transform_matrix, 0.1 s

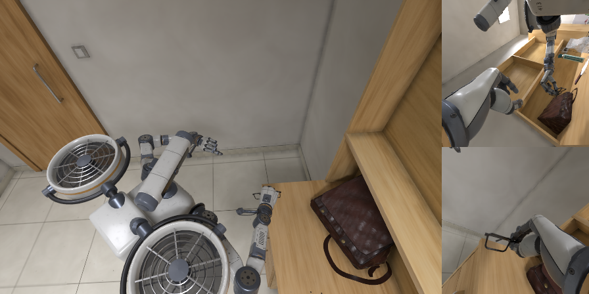R 394 -247 153, 51 18 -84, 75 39 54, 0, tips 16 41 124, 24 49 125, 6 49 125, -10 43 57, -22 41 52. L 386 57 232, 31 -92 -23, 48 36 -80, 7, tips 15 -31 124, 15 -61 125, 6 -44 74, -10 -40 66, -22 -39 60. Camera -115 -557 1226, 41 49 -77, 69 -72 -9
right matrix: -0.429 0.746 0.510 0.394 0.901 0.393 0.183 -0.247 -0.063 0.538 -0.841 0.153; gripper: 0.000; thumb: 0.016 0.041 0.124; index: 0.024 0.049 0.125; middle: 0.006 0.049 0.125; ring: -0.010 0.043 0.057; little: -0.022 0.041 0.052
left matrix: -0.821 0.479 0.313 0.386 -0.143 0.358 -0.923 0.057 -0.554 -0.802 -0.226 0.232; gripper: 0.007; thumb: 0.015 -0.031 0.124; index: 0.015 -0.061 0.125; middle: 0.006 -0.044 0.074; ring: -0.010 -0.040 0.066; little: -0.022 -0.039 0.060

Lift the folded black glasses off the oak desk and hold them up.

right matrix: -0.577 0.635 0.514 0.382 0.817 0.458 0.351 -0.214 -0.013 0.622 -0.783 0.157; thumb: 0.016 0.046 0.122; index: 0.023 0.046 0.124; middle: 0.006 0.047 0.124; ring: -0.010 0.042 0.057; little: -0.021 0.041 0.052
left matrix: -0.902 0.345 0.258 0.386 -0.146 0.318 -0.937 0.049 -0.405 -0.883 -0.236 0.221; index: 0.015 -0.062 0.125; middle: 0.006 -0.044 0.073; ring: -0.010 -0.040 0.065; little: -0.021 -0.039 0.059
